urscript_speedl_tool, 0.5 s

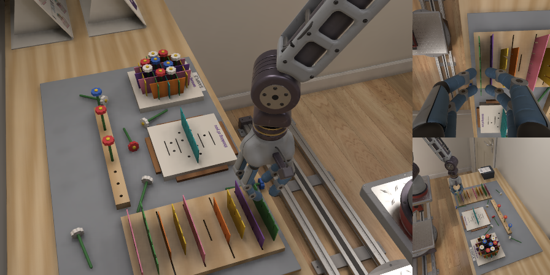R 110 669 556, 0 100 1, -95 1 -31, 14, tips 18 -15 146, 18 15 146, -18 15 146, -18 -15 146. Base. Camera 777, 0 70 72, 100 0 0

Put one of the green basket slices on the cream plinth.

speedl(in_tool([0.013, -0.004, 0.020, 0.00, 0.00, 0.00]), a=5)
rq_move(226)
set_thumb([0.000, 0.000, 0.000])
set_index([0.000, 0.000, 0.000])
set_middle([0.000, 0.000, 0.000])
set_ring([0.000, 0.000, 0.000])
set_base([0.000, 0.000, 0.000])
